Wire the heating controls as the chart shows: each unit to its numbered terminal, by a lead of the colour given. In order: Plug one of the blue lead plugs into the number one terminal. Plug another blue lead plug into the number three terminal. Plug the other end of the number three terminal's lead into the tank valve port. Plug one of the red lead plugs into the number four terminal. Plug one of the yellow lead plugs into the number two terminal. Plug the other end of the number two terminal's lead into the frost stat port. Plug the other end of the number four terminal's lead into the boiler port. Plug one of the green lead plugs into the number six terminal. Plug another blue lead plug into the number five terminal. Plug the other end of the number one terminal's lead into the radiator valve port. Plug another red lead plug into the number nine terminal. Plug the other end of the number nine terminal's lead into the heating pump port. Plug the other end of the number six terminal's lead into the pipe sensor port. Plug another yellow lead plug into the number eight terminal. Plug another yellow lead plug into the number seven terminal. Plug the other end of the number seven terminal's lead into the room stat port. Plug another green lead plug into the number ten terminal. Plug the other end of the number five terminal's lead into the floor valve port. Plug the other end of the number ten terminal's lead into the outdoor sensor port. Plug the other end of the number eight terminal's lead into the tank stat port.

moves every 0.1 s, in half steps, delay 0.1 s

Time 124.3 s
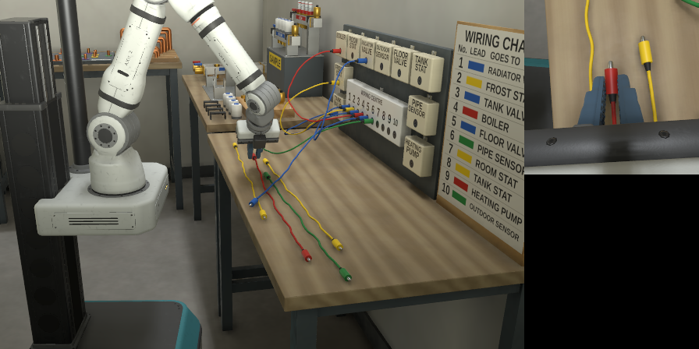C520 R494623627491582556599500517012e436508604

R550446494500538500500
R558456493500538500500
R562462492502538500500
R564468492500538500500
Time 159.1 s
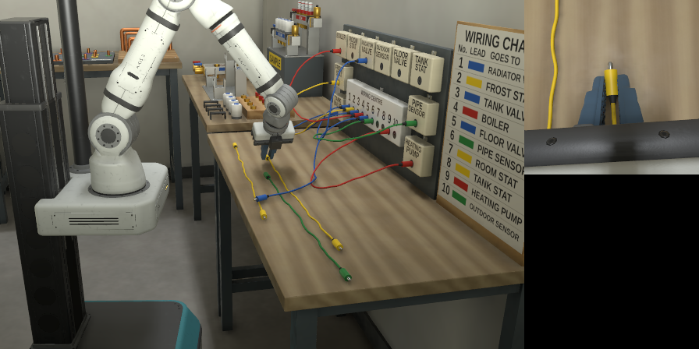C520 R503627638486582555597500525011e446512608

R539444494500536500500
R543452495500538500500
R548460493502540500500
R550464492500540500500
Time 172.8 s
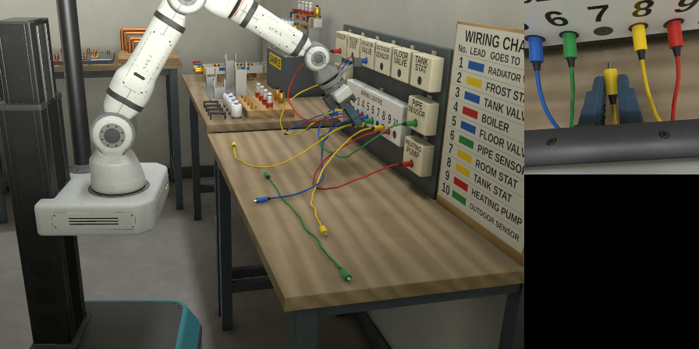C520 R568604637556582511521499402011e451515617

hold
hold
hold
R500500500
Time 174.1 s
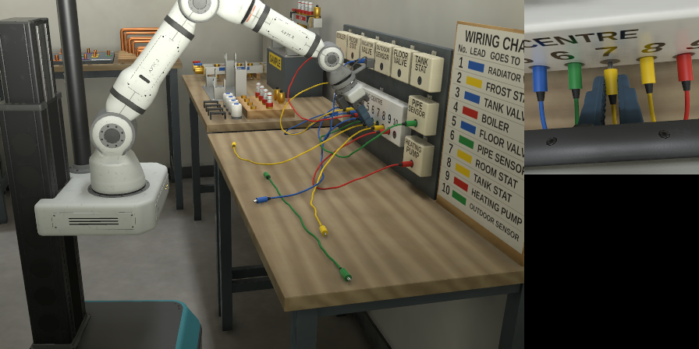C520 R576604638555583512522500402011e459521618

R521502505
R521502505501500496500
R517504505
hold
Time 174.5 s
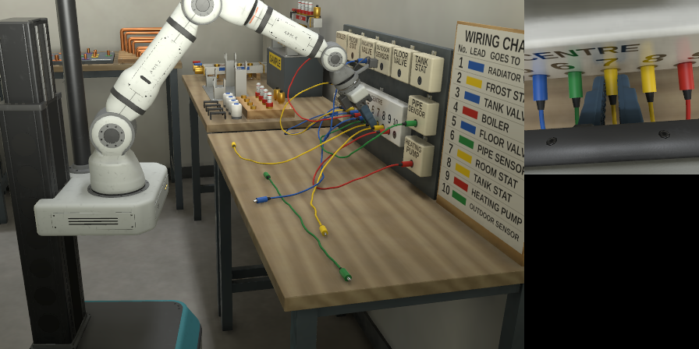C520 R578604639555583512522500402011e460522618

R517504505501498494500
hold
hold
hold
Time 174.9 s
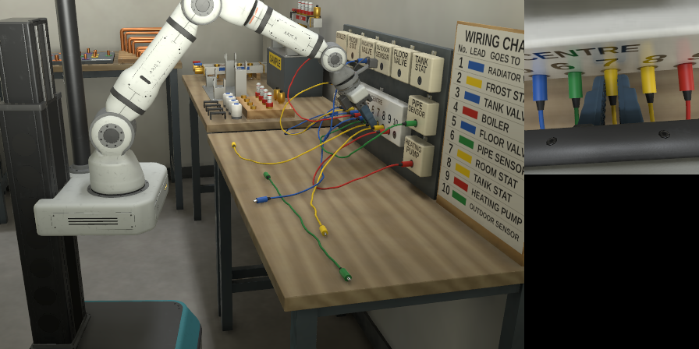C520 R578604639555582513522500403011e461522618

R506500501500500498500
R496500499500500502500
R494498499
hold
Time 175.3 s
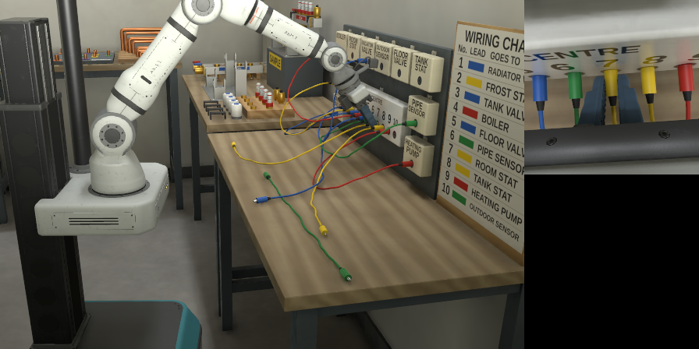C520 R578604639555583513522500402011e460522618

hold
R494498499500500502511
hold
hold
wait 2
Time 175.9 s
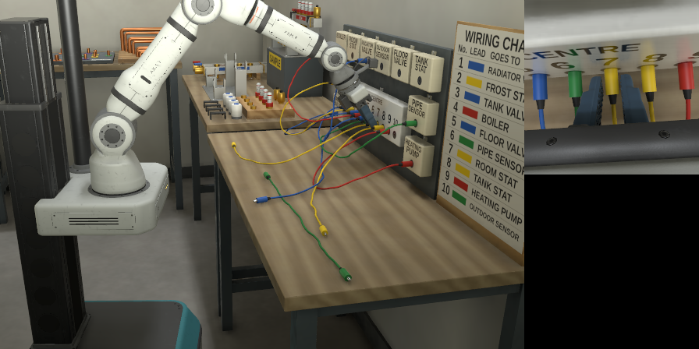C520 R577604639554583512522500402022e460521618

hold
R490488496
R475466494500498500500
R454448487500492500500
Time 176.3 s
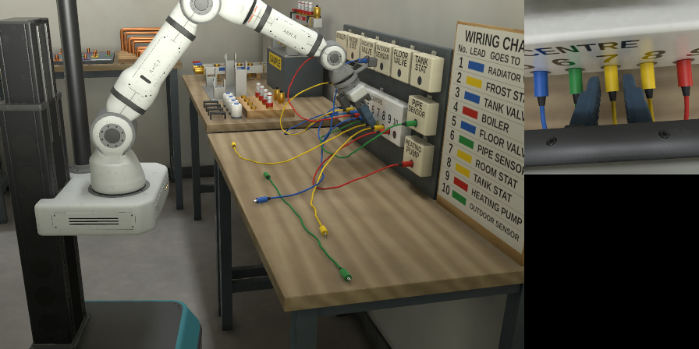C520 R576603638554583512522500402022e459521618

R434442481500480498500
R420452481500470498500
R413464486500464498500
R410478496500462498500
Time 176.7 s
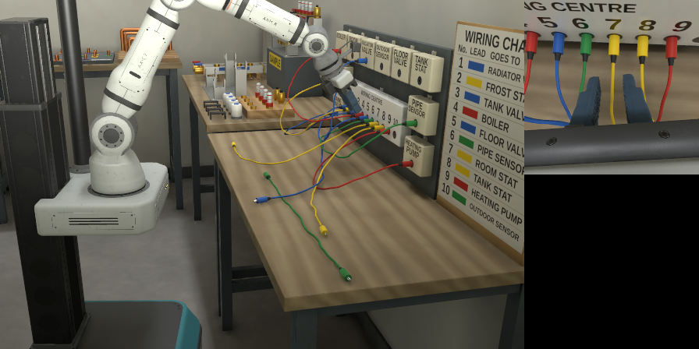C520 R562592635553582521537500407022e446513614

R406490503502462498500
R405498513502462500500
R407504522502462500500
R408512528500462498500
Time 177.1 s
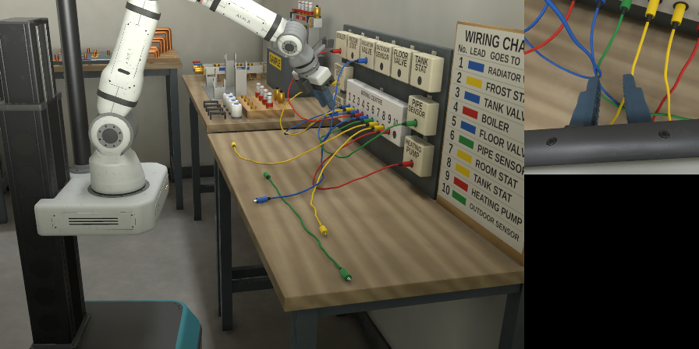C520 R543590637546581535560500420022e432507611

R409516534502462498500
R411518540502462500500
R416522543502462500500
R417526548502462498500
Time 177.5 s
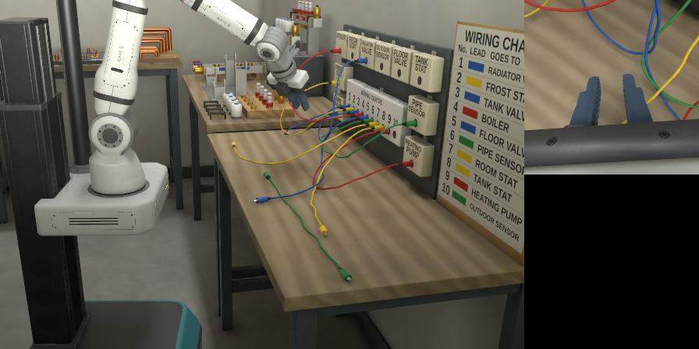C520 R525594644537580547579500438022e422504610

R419530550502462498500
R421530550502462500500
R423532551502462500500
R425536553504460501500
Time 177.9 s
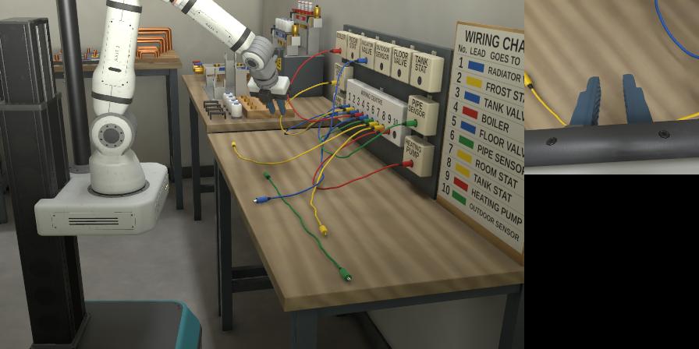C520 R509600654524579556592500461022e418503611

R427540553504460501500
R429542553502462500500
R431542554502462500500
R431544552504462501500
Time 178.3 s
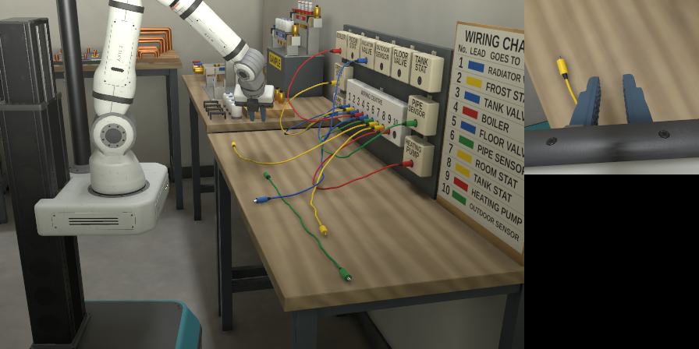C520 R494608665508578562599500488022e419503613

R434548548504462501500
R434550544502466500500
R437546539502472502500
R453534525502482502500
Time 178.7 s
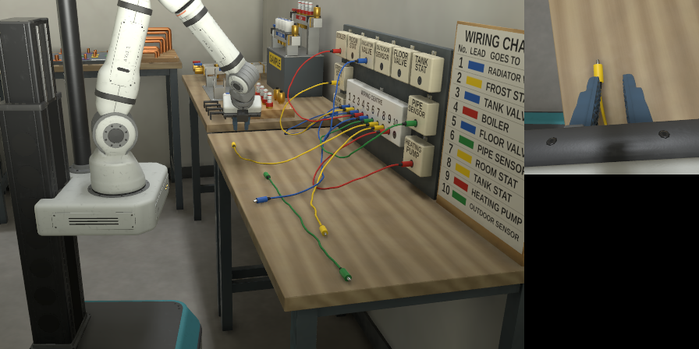C520 R481618675492577563599500513022e424505617

R478518511
hold
hold
R500498500
R499510506500502500500
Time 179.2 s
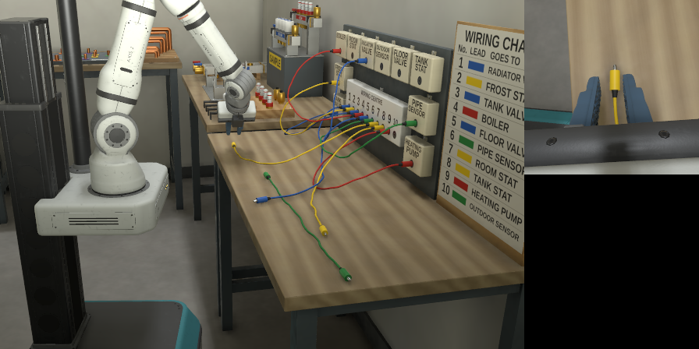C520 R476621678488577563598500518022e427506619

R499530516500508498500
R499542518500512500500
R498538512500510500500
R499530504
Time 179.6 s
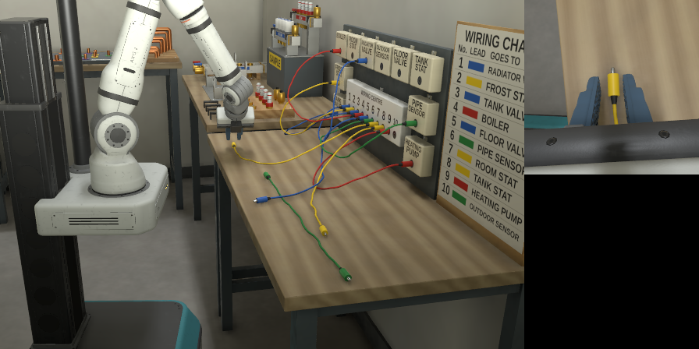C520 R476627680492577564599500513022e430507621

R500530502
R500524500
hold
hold
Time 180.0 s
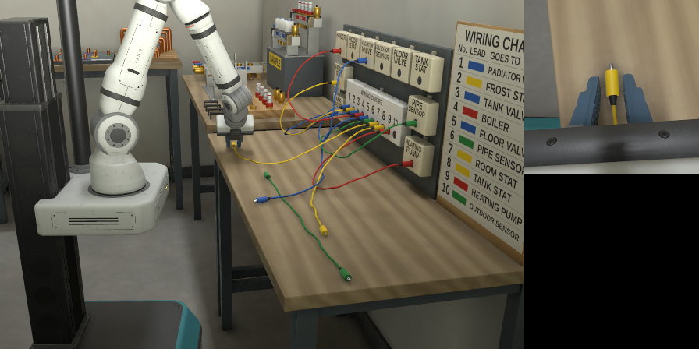C520 R476632681492577564599500512022e435509624

hold
R500500500498500500477
hold
R500498500500500500500
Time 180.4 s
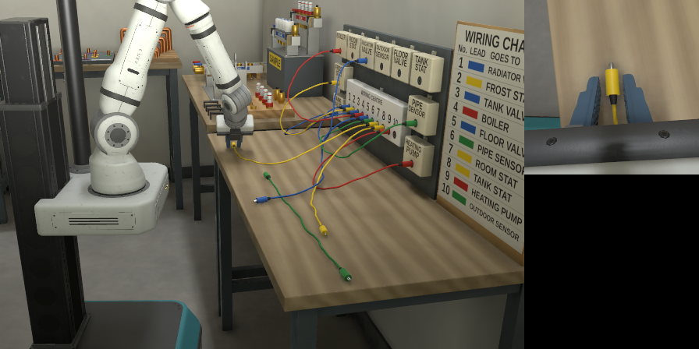C520 R476632681493577563599500512022e435509624

hold
hold
R500500500
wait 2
R502470500500502500500
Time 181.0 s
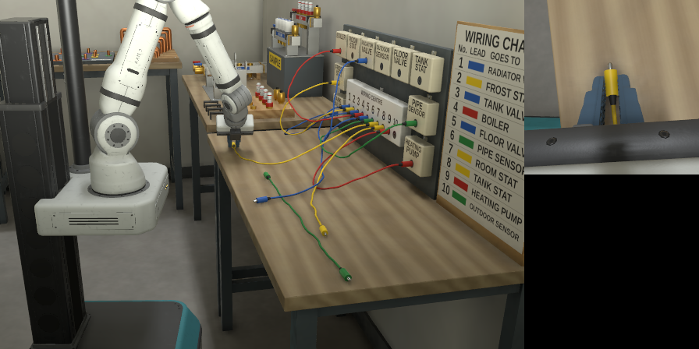C520 R476632681493577564599500512012e435509624

R504438503500504500500
R512412502500516500500
R524406504500528500500
R538406506500536500500
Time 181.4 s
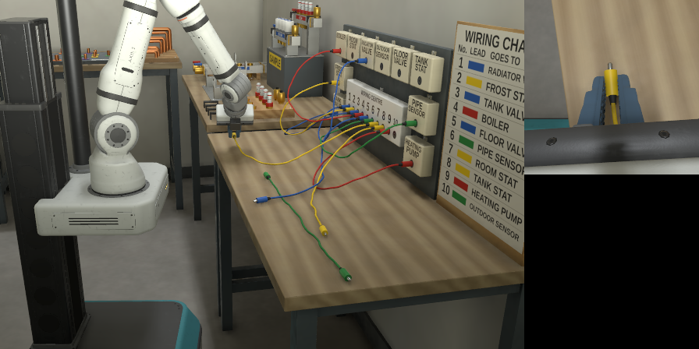C520 R477622681495577564600500507012e426505620

R543410509500538500500
R551416510500538500500
R557418509500540498500
R563422510500540498500
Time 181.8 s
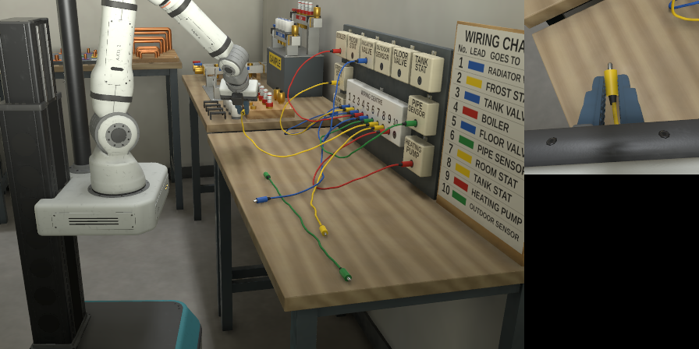C520 R485604682512577563598500481012e412502614

R565424510500540500500
R569428511502540500500
R573430512502540500500
R575434512500540500500
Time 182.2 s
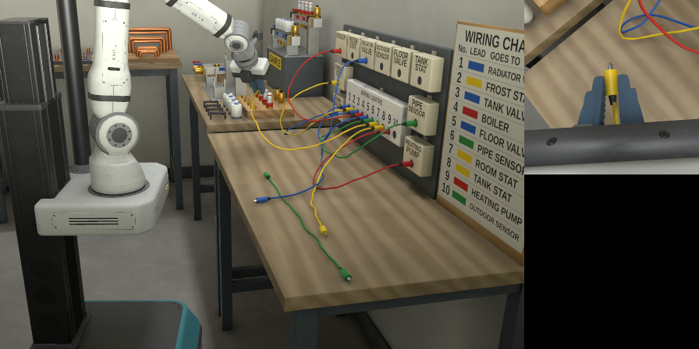C520 R499588684529577557589500455012e408502612

R579438511500540498500
R579440511500540498500
R581444511500540500500
R585448512500540500500
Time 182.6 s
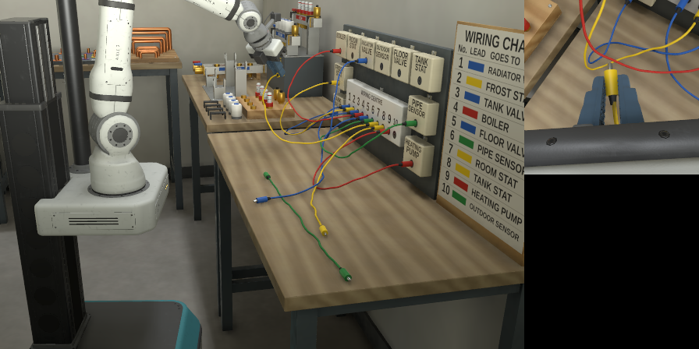C520 R514575686544577547574500432012e412502615

R587454512500540498500
R589460512500540498500
R591466513502540500500
R593476513502540500500
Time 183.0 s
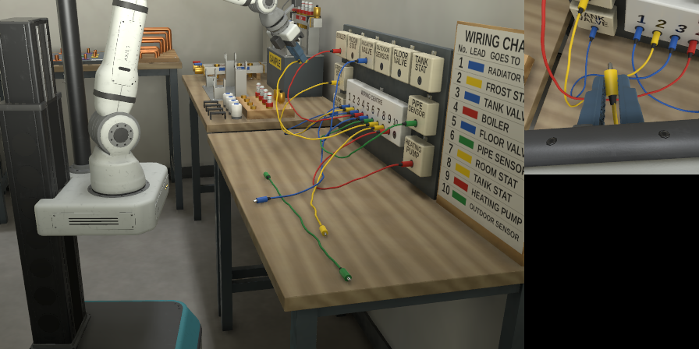C520 R532565688555577533552499415012e421505622

R593484513500538498500
R589496514500534498500
R577506512500526498500
R547508508500514498500
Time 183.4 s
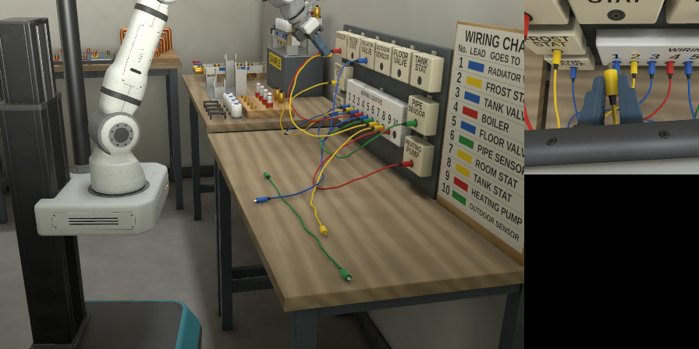C520 R550562691561577518528500404012e436511631

R518504503
hold
hold
hold
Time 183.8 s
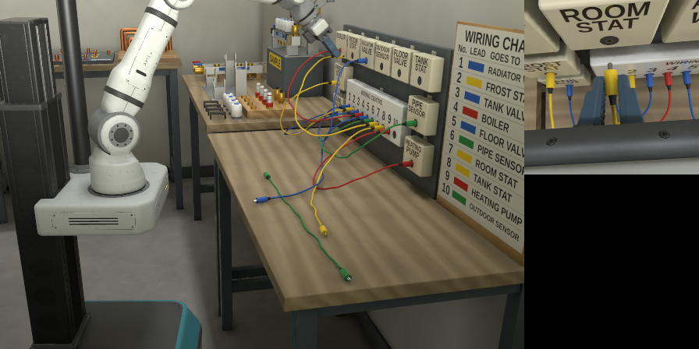C520 R557563692563576514522500402012e441514634

R512498502499502504500
R523496506499502506500
R531500507499502506500
R527500506
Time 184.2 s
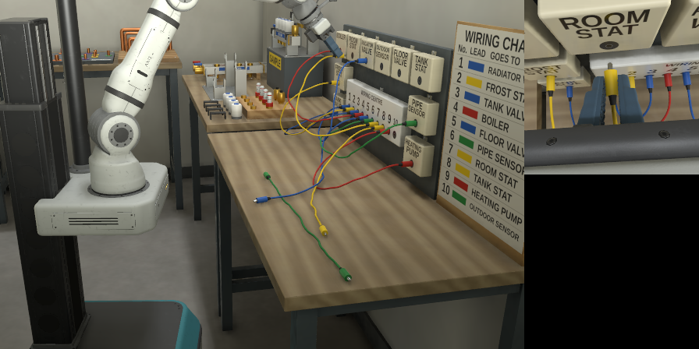C520 R559563692561578513521500402012e444515636

R524500504
R522500503501500496500
R519502505
R521502505
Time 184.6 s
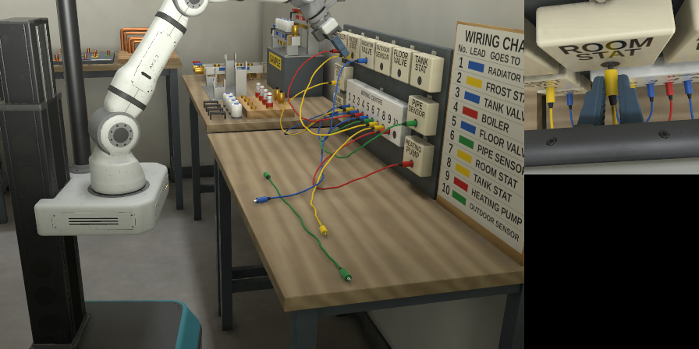C520 R564563693561578513521500402012e449519638

R525502506501500496500
R525504506
R519504505501500494500
hold
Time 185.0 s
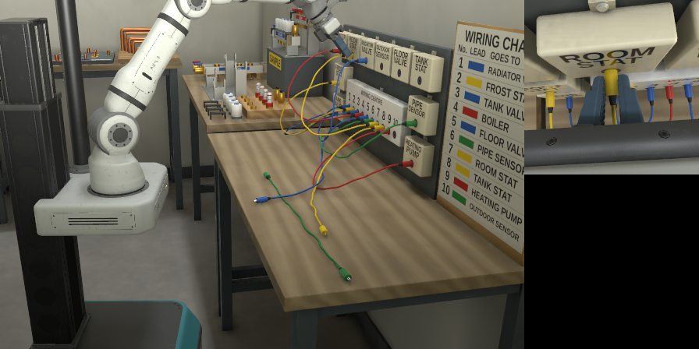C520 R565563694561578513521500402012e450520639

hold
R508502503502500498500
R498498500500500500500
R494498499500500502500
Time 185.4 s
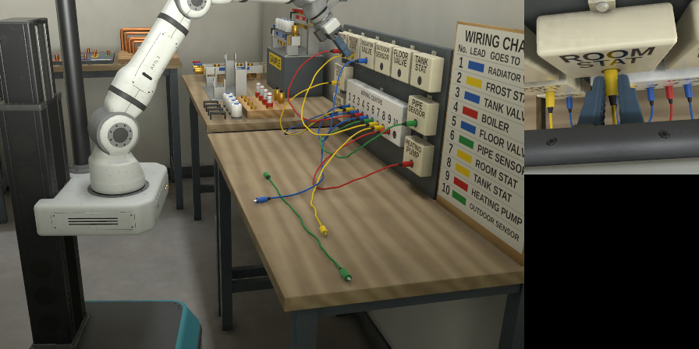C520 R565563694561578513521500402012e450520639

hold
hold
R494498499500500500511
hold
hold
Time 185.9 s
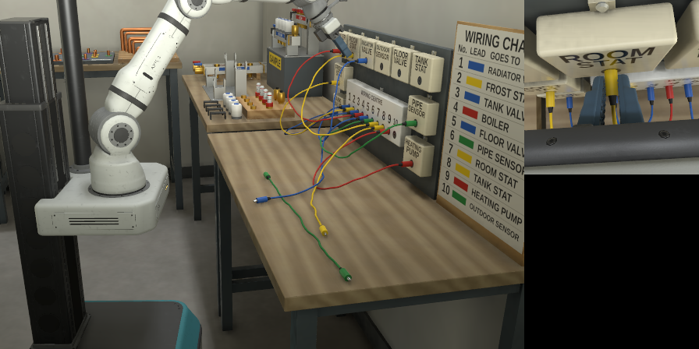C520 R565563694561578513520500402012e450520639

hold
R496496499
R483478495
R464454486500496500500
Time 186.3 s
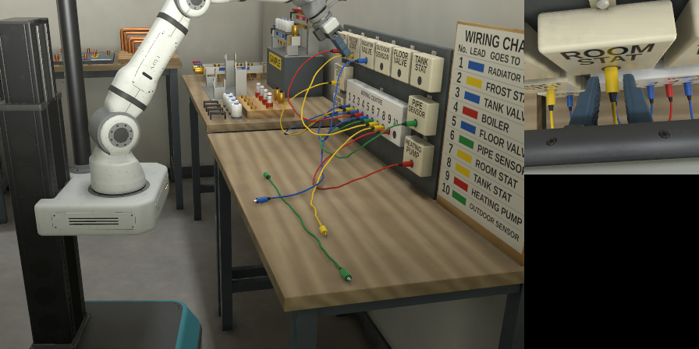C520 R564562694560579512521500402023e449519638

R441446466500484500500
R430458446500472502500
R424480429500466502500
R427498424500462502500
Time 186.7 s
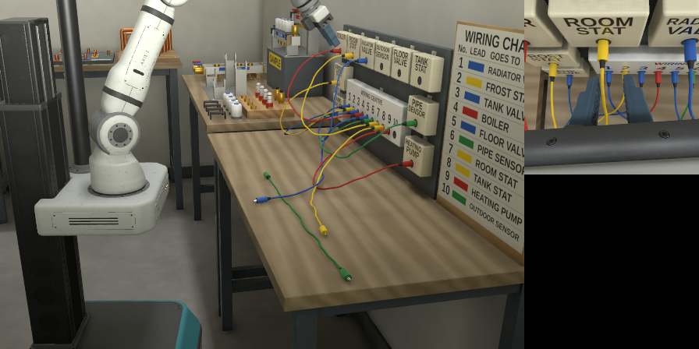C520 R552553686558579520533500406023e439512631

R432516420500460502500
R436526417500460502500
R440538418500462502500
R444544418498460502500
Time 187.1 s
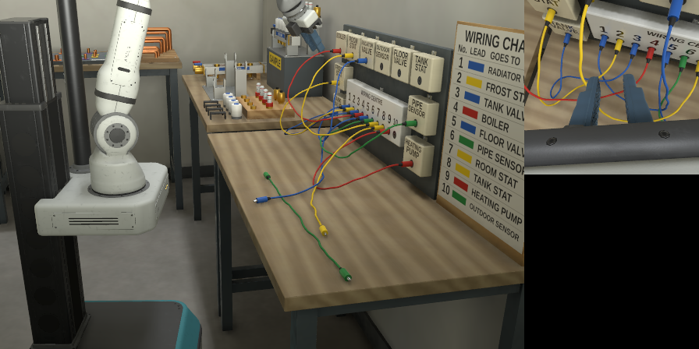C520 R538557670550579535558500418023e424505618

R448550419497460504500
R450554419497460504500
R452560421498460502500
R455562424498460500500
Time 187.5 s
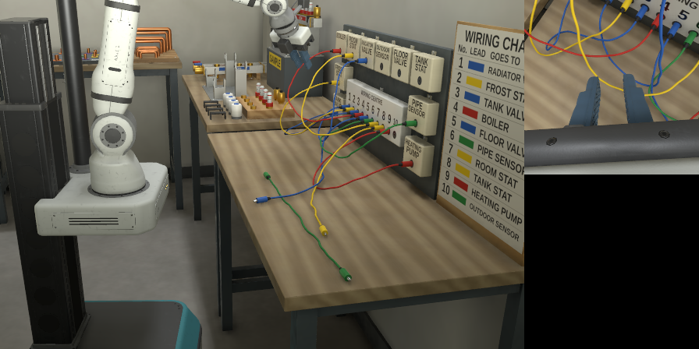C520 R528567653538580547578500437023e416503612

R457566424498460502500
R459570425498460502500
R461574427498460502500
R463576429498460502500
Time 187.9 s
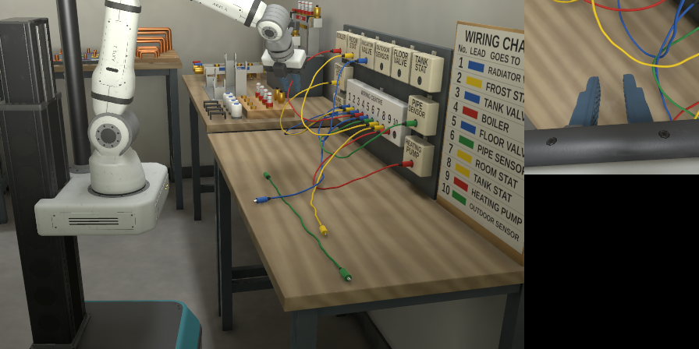C520 R519581638523580555592500461023e417503609

R465580430498460502500
R466580432498460500500
R468582432498460500500
R468584434498460500500
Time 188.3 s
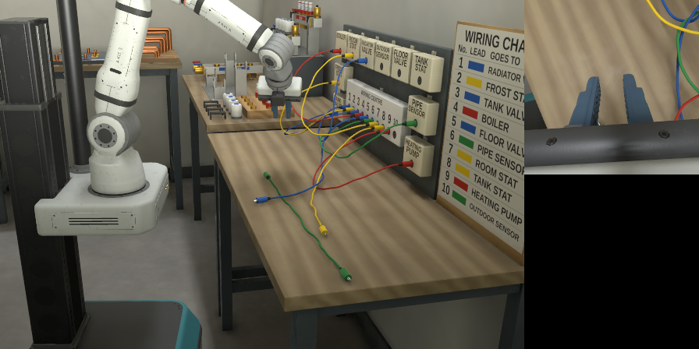C520 R512597624507581558599500488023e426505605

R470586434498460502500
R470584436498462500500
R471576443498468500500
R471564451498476500500
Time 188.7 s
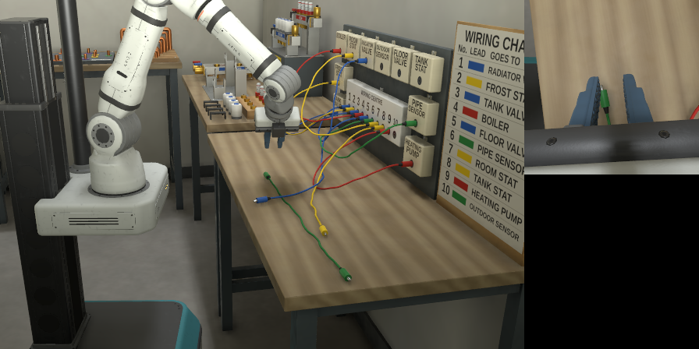C520 R506614611491581557599500515023e438510598

R482540471498486500500
hold
hold
R500498500
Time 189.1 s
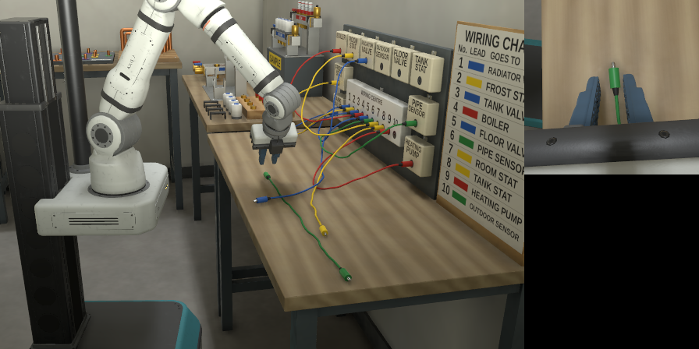C520 R503621605487582556597500524023e444513595

hold
hold
hold
R500500498
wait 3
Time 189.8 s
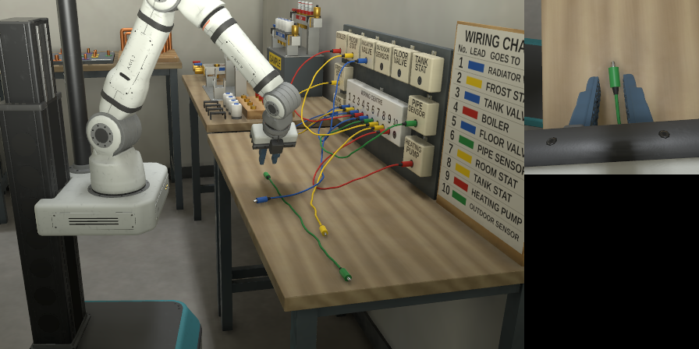C520 R503621605487582556597500523023e444513594

R498520510500498500500
R499538518500496500500
R499544518
R498534510
